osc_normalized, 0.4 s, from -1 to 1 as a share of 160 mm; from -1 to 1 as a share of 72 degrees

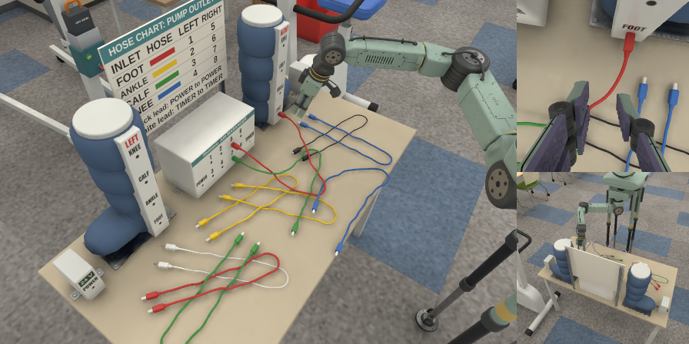R 846 -101 142, 29 4 -96, 15 -99 1, 27. Base. Camera 411 758 913, 37 -54 -76, -81 -59 2

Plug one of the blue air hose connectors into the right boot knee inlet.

[-0.517, 0.427, 0.024, -0.003, 0.005, 0.297, 0.55, 0.000, 0.000, 0.000]
